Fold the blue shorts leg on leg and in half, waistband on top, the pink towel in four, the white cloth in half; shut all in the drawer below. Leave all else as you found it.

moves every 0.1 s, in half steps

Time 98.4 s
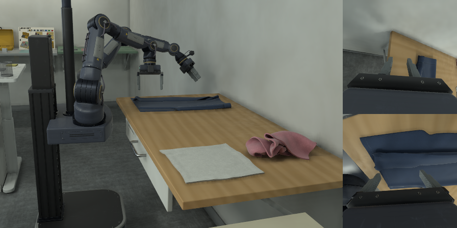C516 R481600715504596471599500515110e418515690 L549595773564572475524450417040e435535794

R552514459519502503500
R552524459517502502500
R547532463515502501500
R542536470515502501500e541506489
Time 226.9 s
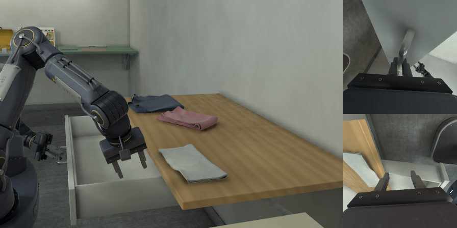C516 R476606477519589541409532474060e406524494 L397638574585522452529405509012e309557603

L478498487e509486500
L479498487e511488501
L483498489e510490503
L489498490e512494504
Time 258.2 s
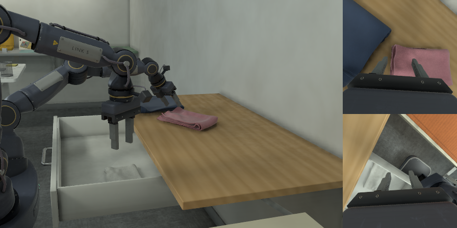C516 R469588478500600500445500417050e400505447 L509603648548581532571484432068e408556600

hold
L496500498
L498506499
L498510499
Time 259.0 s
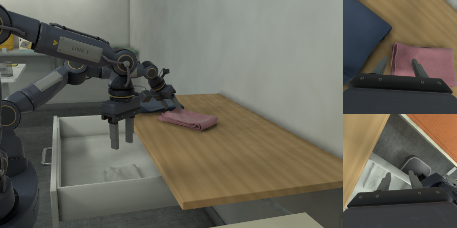C516 R469587478500600500444500417050e400505447 L509607648548581532572484432068e407556601

L497520496
L498520499
L499520497
L497518496
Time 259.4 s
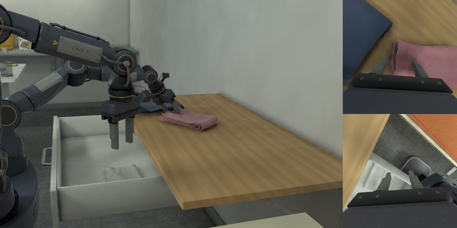C516 R469587478500600500444500417050e400505447 L509612648548581532572484432068e407558602

L496514498
L496510498
L496508498
hold
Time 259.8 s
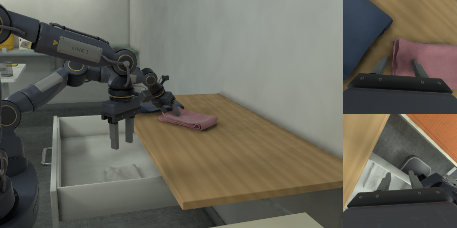C516 R469587478500600500444500417050e400505448 L509614648549581532571484432068e406559603

L498504499
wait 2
L499504497500500500497
L500504496
L503506495
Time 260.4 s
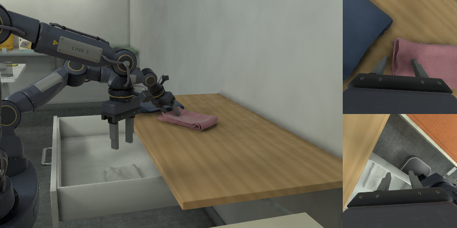C516 R469587478500600500444500417050e400505448 L509614648549581533572484432066e406559603

hold
L504504493499500502497
L504504491
L504504493500502500497
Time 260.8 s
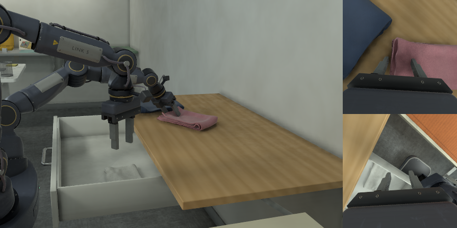C516 R469588478500600500444500417050e400505448 L510614647549581533572484432059e407559602

L504504493
L504504493500500500497
hold
L504504493501502503497
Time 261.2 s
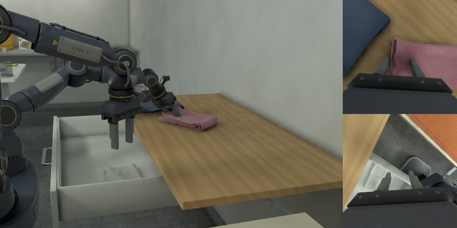C516 R469587478500600500444500417050e400505448 L510614646549581533572484432053e407559602

L504504493
L504506493499500502497
L504506493
L504506493500500500497
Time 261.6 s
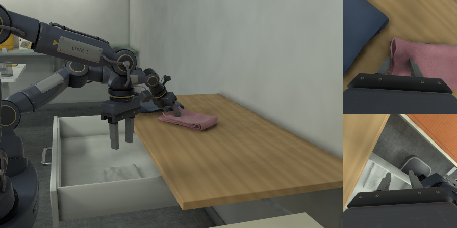C516 R469587478500600500444500417050e400505448 L511614646549581532572483432047e408559601

L504506493
L501506494501500503497
L502506492
L502506492499502502497
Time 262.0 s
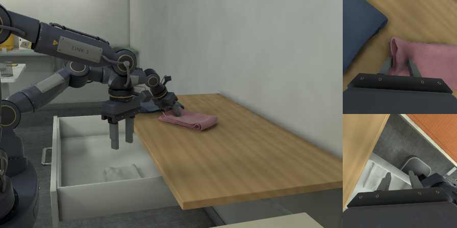C516 R469587478500600500444500417050e400505448 L512614645549581533572484432041e409559601

L504506493
L501508494501500503497
hold
L500506496499500502497
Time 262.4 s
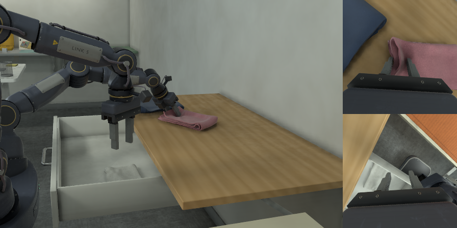C516 R469587478500600500444500417050e400505448 L512614645549581533572484432035e409559600

hold
L497508496501500503497
hold
L496508498499502502497
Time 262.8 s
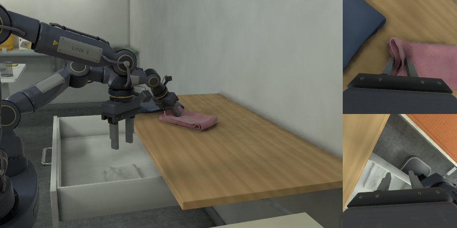C516 R469588478500600500444500417050e400505448 L513614644549580533572484432030e409559600

L496508498499502502500
L496508498501500503497
hold
L496508500501500503497
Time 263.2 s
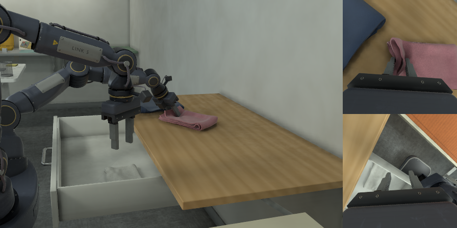C516 R469587478500600500444500417050e400505448 L513614644550580533571483432026e409559600

hold
L496508500498500504497
hold
L496510500501500503500
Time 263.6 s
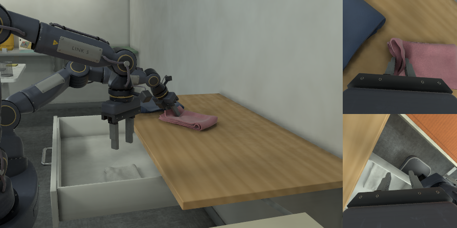C516 R469587478500600500444500417050e400505448 L513614644550581532571483432024e409560600

L496510500501500503493
hold
L497510501501500503493
hold
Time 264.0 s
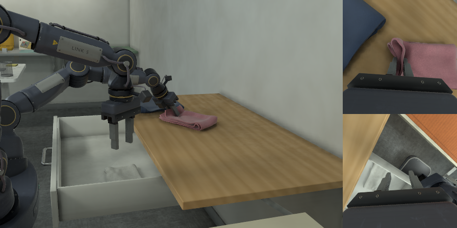C516 R469587478500600500444500417050e400505448 L512614644550580533571483432016e409559600

L497512501501500503493
hold
hold
hold
L498504499498500504494
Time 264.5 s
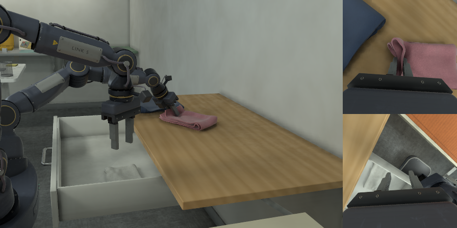C516 R469587478500600500444500417050e400505448 L513613644550580533571483432014e409559600

L500494496
L504480493501500503500
L505464489
L508450484500500500495
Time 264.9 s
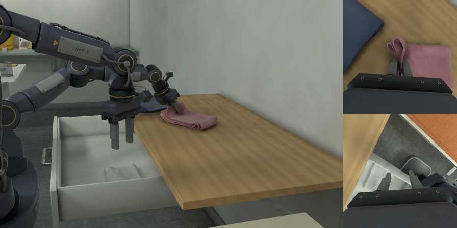C516 R469587478500600500444500417050e400505448 L514608643549581533572484432012e411558599

L510442480
L508440479500502500500
L509442478
L511444474497504501500
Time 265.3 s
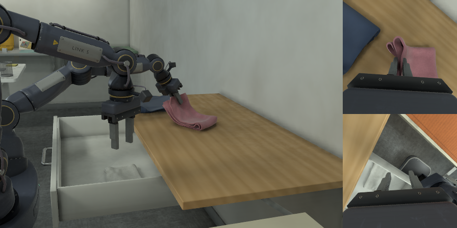C516 R469587478500600500444500417050e400505447 L516596639549581532571484431012e413555594

L511444470
L509446469497504501500
L509446469497506501500
L511448465497506501500
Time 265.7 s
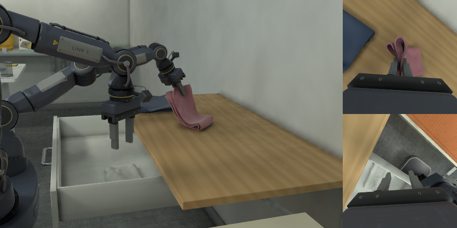C516 R469587478500600500444500417050e400505447 L519585632549583528569483429012e419555587

L509454464499504502500
L504470475500504500500e537518458
L499490488500502500500
hold
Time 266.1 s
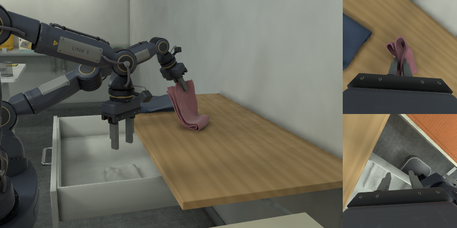C516 R469588478500600500444500417050e400505447 L520580628549583527568483428012e425558579

L496498498
hold
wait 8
R502496492500496500500 L495490493500502500500e480484517
R506492483500494500500 L488480487501504498500e465462534
